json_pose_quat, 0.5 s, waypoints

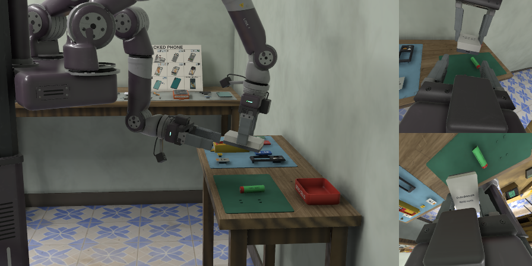R 453 -278 134, -12 13 -98, -76 -65 1, 57. L 394 -205 116, 64 -74 -20, -76 -65 0, 76. Base. Camera -394 -1396 467, 52 83 -22, 85 -53 0
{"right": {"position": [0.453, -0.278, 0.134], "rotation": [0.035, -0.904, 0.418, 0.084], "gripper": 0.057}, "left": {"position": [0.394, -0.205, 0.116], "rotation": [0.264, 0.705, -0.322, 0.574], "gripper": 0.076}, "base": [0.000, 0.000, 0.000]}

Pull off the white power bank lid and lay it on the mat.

{"right": {"gripper": 0.047}, "left": {"position": [0.460, -0.287, 0.103], "rotation": [0.270, 0.699, -0.322, 0.578]}}
